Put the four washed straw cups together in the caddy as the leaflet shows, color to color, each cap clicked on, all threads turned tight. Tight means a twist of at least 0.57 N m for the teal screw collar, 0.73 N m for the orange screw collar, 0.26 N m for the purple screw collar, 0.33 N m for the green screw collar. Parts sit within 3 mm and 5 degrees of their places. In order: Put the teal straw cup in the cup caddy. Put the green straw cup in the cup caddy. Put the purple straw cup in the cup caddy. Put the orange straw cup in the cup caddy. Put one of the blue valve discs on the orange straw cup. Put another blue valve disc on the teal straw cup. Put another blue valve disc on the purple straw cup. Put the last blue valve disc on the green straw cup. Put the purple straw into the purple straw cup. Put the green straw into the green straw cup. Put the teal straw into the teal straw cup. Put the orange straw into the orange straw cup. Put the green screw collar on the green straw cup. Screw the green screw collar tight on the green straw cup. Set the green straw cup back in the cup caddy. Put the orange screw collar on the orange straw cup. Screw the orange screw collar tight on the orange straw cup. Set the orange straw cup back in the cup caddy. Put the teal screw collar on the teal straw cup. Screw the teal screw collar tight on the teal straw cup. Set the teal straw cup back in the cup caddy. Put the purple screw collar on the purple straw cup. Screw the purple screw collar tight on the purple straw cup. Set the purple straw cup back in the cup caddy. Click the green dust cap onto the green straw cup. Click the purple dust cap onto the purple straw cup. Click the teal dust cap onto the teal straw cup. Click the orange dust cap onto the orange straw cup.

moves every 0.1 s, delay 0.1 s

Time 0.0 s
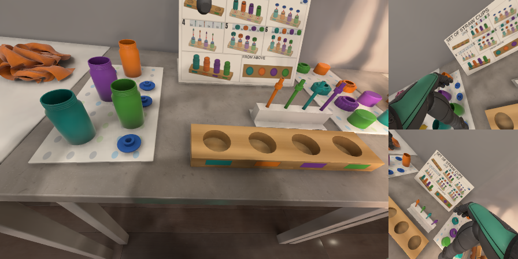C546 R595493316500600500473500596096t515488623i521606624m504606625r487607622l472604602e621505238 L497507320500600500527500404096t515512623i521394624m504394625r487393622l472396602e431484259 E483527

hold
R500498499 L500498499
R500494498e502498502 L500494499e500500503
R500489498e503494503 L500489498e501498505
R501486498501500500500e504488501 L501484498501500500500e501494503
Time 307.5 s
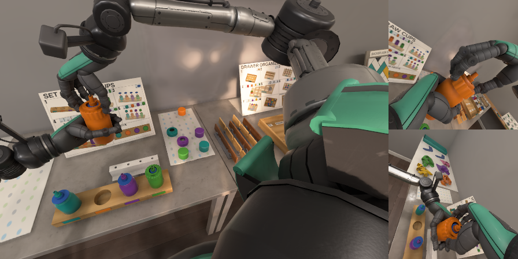C543 R439555331495600500404495527050t510518624i523582626m505584625r488577622l472580609e548519344 L446571334599509511512497401012t516472622i522439625m505451622r488446620l473433608e402578220 E456542

Rt512535489r500496499
hold
Rt513536489
hold
R500499500500503499500
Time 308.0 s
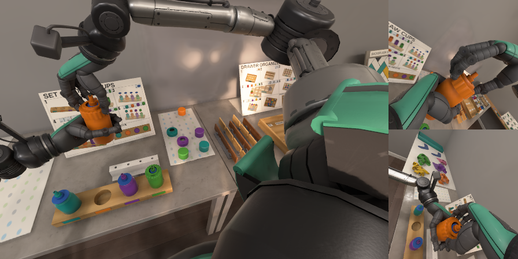C543 R439555331495600500404495528050t511518624i523582626m505584625r487577621l472580609e548519344 L446571334599509511511497401012t516472622i522439625m505451622r488446620l473433608e402578220 E456542

R500499500499508499500t513536489
R500500501499513499500
R501500501500511499500
Lt501476493i499513496l500501500
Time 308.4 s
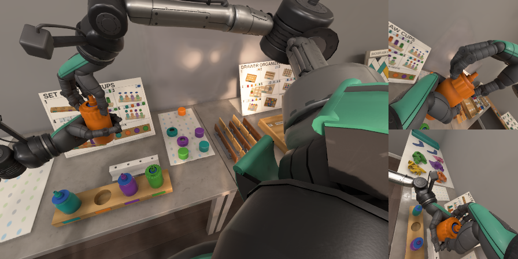C543 R439555331495600500407495537049t513518624i523581626m505584625r487577621l472580609e546518344 L446571334599509511511497401011t516472622i522439625m505452622r488446620l473433608e402578220 E456542

hold
Rt513536489i496482497
hold
hold
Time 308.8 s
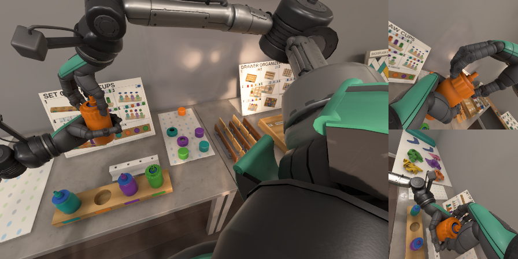C543 R439555331495600500408495539049t514518624i523581626m505584625r487577621l472580609e546518344 L446571334599509510511497401011t516472622i521440624m505452622r488446620l472433608e402578221 E456542

R500499501500509499500
R500499501499515499500
R501499501499512500500
R501500501 Lt501479495l501502500
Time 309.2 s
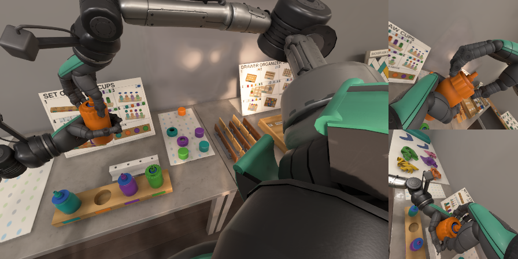C543 R439555331495600500413496548049t517519625i522582625m504584625r487577621l472580609e545517344 L447571334599509510511497401009t516470621i521440624m505452622r488447620l472434608e402578221 E456542

hold
hold
R501500501500509498500e494491498
R501500500500514498500
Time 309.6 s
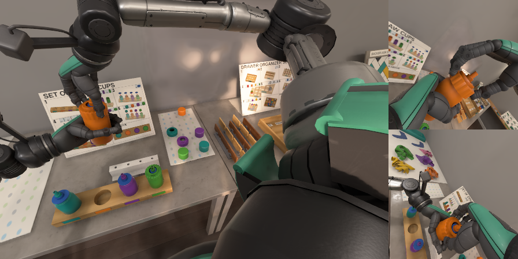C543 R439555331495600500415496553049t516519625i522582625m505584625r487577621l472580609e544515343 L447572334599510510511497401010t516471622i521440624m505452622r488447620l473435608e402578220 E456542

R501500500500511499500
hold
R502500502500504499500
R502500502 Lt501477493l500501500
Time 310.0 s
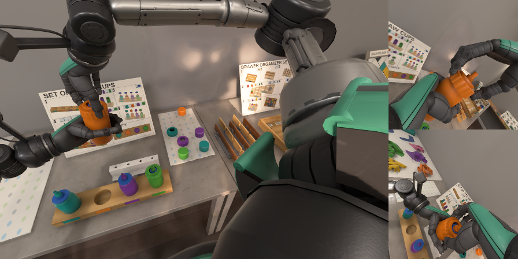C543 R439555331495600500419496559049t515519625i522582625m505584625r487577621l472580609e543514343 L447571334599510510510497401010t516471622i521440624m505452622r488447620l473435608e402578221 E456542

hold
hold
R501500501500495499500t511533490m499487498 Lt500480495i499511498r500501500
R502500501500487499500t511529491i497483498m498488498 Lt500486497i499507498m499500500
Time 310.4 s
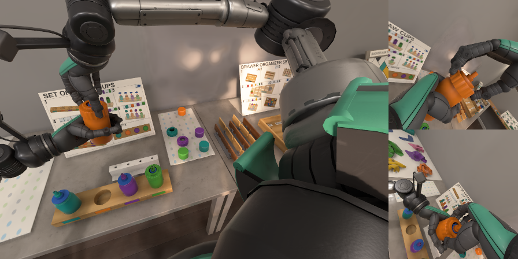C543 R439555331495600500417495555049t516519625i522582625m505584625r487577621l472580609e543515343 L447571334599510510510497401009t516471622i521440624m505452622r488447620l473436608e402578221 E456542

R502500501500484499500t509527492i497485498m499489498r501497500 Lt500495499i500503499m499500500r500501500
R502500501501485500500t506525493r501499500 Lt500500499i500501499m500499500r500499500l500499500
R502500500501491500500t502523494m500490498r501501500 Li500499500l500498500
Rt498521495r501503500 Lt500500499i500499500m500498500r500498500l500497500
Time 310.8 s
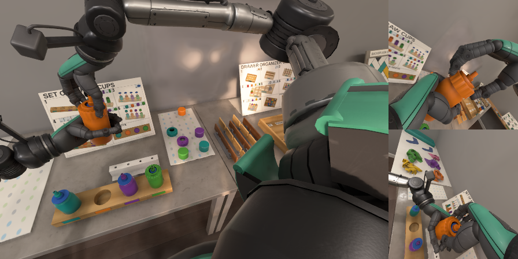C543 R439555331494600501407495537048t524520624i520583625m502583625r488576621l472580609e547518344 L446571334599510512512497401014t516474622i521438624m504452622r488446620l472435608e402578220 E456542

Rt496520495i499485498m501492498r501500500 Lt499500500i500498500m500497500r500497500l500497500
Rt495520496m502492499r500498500 Lt500504501i500494500m500491501r500492500l500494500
Rt494519496 Lt499512502i500486501m500481502r500485501l500489501
Ri500486499 Lt499521502i500478501m500477503r500480501l500485501
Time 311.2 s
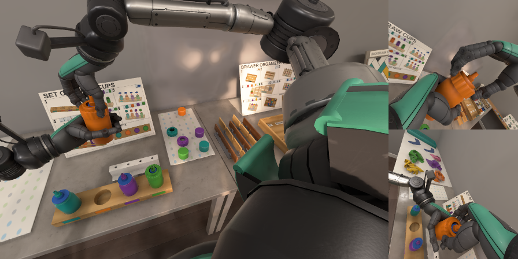C543 R439555331495600501407495537049t520518625i520582625m502583625r488576621l472580609e547518344 L446571334599509513513498401027t516479623i521431624m504442623r488438620l472428609e402578219 E456542

R500499500t496521495i500488499m502493499 Lt499520501m500477502r500478501l500484501
Lt500510500i500491500m500483501r500484501
Lt501500500m500488500r500490500
Lt500496500m500494500
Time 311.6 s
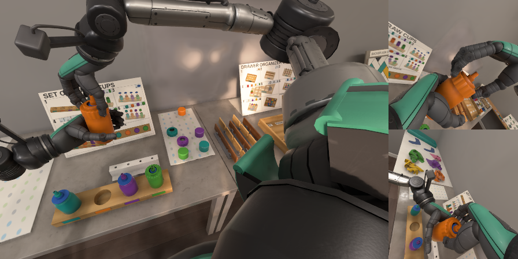C543 R439555331495600501407495537050t518518625i520582625m503583626r488577621l472580609e547517344 L446571334599509513514498401065t515496624i521414625m504417625r488416622l472411609e402579219 E456542

hold
Rt498521495
hold
hold
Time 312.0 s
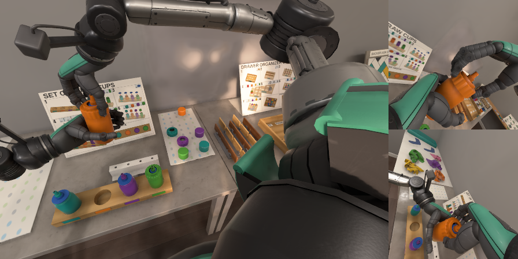C543 R439555331495600500407495537050t517518624i520582625m503583626r488577622l472580609e547517344 L446571334599509513513498401063t515493624i521414625m504415625r488414621l472412610e402579219 E456542

Rt497521495
L497499499t500503500i500496500m500495500r500496500l500496499
L491499499t500509500i500491500m500490500r500490500l500492497
L482498498e495494498
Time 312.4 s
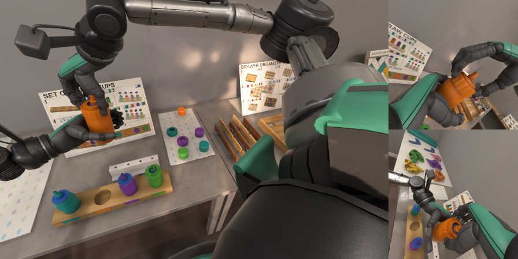C543 R439555331495600501407495537050t514518624i520581625m503583626r488578622l472580609e547517344 L444571333599510513513498401071t515496624i521410625m504410625r488410622l472409609e402578219 E456542

L472497496
R502500500 L465496495
R508500501 L462496494
R513502500500499499500 L462496492
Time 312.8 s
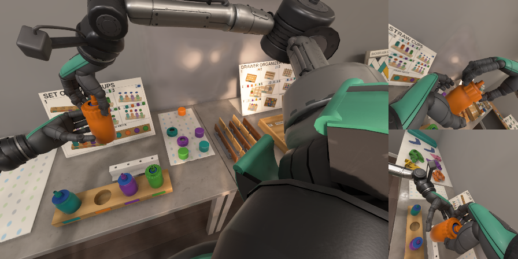C543 R441555332495600501407495537050t514518624i520581625m503583626r488578622l472580609e548518344 L430570332599509513514498401081t515502624i521405625m504405625r488404621l472404607e399576218 E456542

R514508498 L462495489
R506517494501498498500 L463493481
R489527489501496498500 L465491469e488492477
R474535485501495497500 L468491462
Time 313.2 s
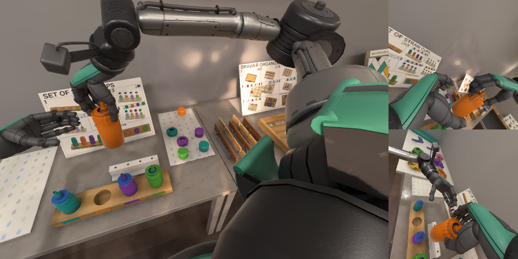C543 R442563329497600501406497533050t514518624i520581625m503583626r488578622l472580609e548520344 L414567323599510513514498401082t515502624i521405625m504405625r488404621l472404606e395573213 E456542

R468538483502496497500e461501504 L473491462
R469538484502496498500e461503502 L480492468
R472539486502496498500e463507501 L487494477
R474540487502497498500e462510499 L494496486
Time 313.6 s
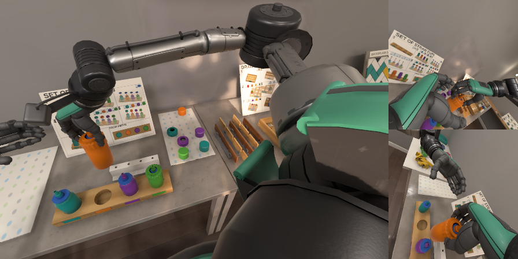C543 R429580323502600504404501527050t514518624i520581625m503583626r488578622l472580609e532522346 L405564309599509514514498401082t515502624i521405625m504405625r488404621l472404606e393571202 E456542

R475542488501497499500e463514497 L498498494
R477543489501497499500t501521496i500490499
R480545491501498499500
R484544493501498499500
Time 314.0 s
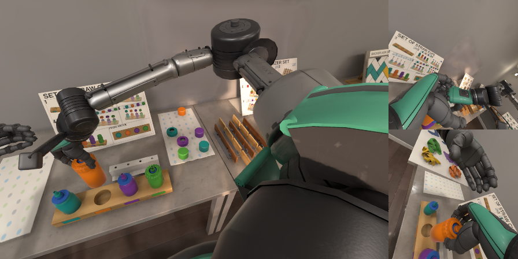C543 R419599318505600506403503523050t514518624i521581625m503583626r488578622l472580609e517530344 L404563308599509513514498401082t515502624i521405625m504405625r488404621l472404606e393571200 E456542

R489539494e481518495
R494532497e487514496 L501499500
R497524499
R499514500
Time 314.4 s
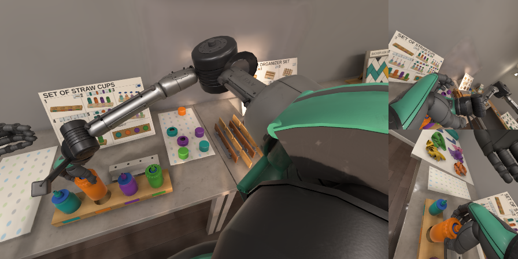C543 R415613317505600506403504522050t515517624i521581625m503583626r488578622l472580609e511536342 L404563308599509513513498401082t515502624i521405625m504405625r488404621l472404606e392571200 E456542

R500506500
hold
hold
hold
hold
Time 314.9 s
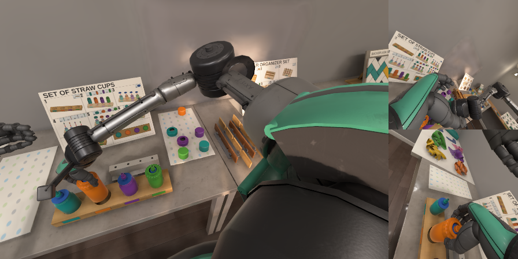C543 R415615317505600506403503522050t515517624i521581625m503583626r488578622l472580609e510537342 L404563308599509513514498401082t515502624i521405625m504405625r488404621l472404606e392571200 E456542

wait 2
R502505498502500500500
R503510497503500501500
R503512498
R501510500
